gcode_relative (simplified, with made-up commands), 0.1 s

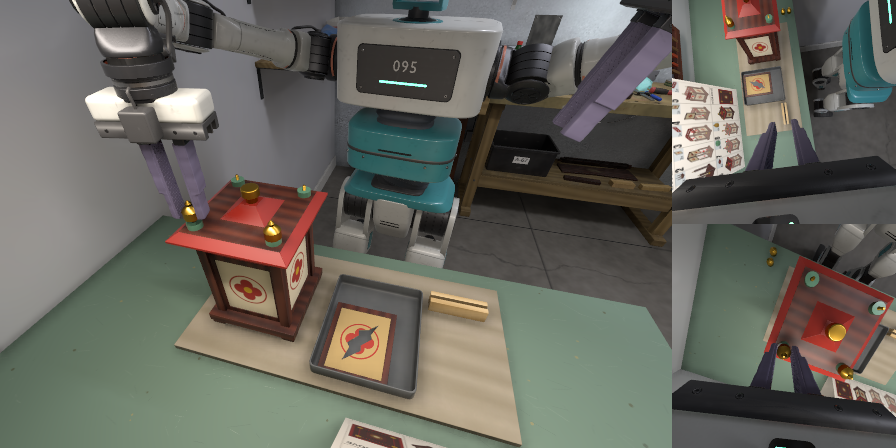R 567 -218 280, 0 0 -100, -32 95 0, 25. L 374 258 409, 3 -31 -95, -99 -11 0, 28. Base. Camera 840 122 552, -73 -28 -62, -37 93 1

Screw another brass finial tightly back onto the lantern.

T1 G91 G1 X0.0 Y0.1 Z-2.7 A0.0 B0.0 C0.0 S19.3
